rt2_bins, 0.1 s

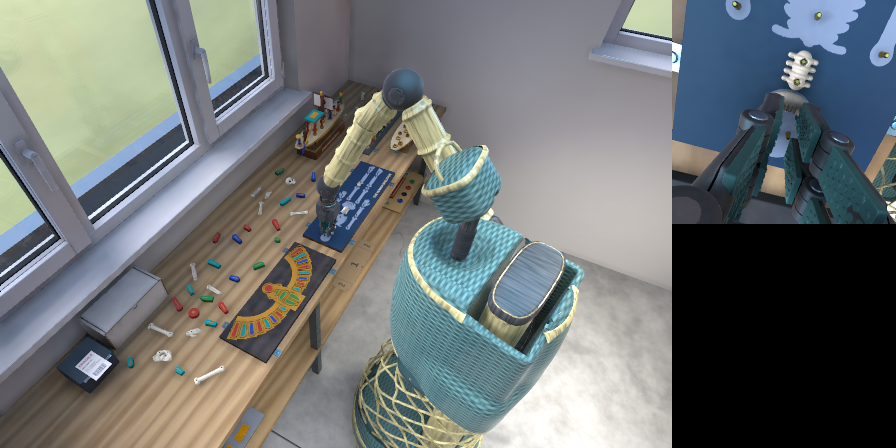R 610 -101 43, 1 0 -100, -98 -22 -1, 14. Base. Camera -178 785 1348, 44 -52 -73, -76 -65 1

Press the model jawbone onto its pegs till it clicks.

0 128 128 122 128 128 128 224 128 128 128
